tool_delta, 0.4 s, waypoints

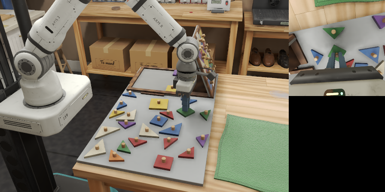R 127 567 846, 0 100 0, -37 0 -93, 11. Base. Camera 1504, -2 52 85, 100 5 0

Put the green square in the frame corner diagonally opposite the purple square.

R500500489500500500489 B500500500
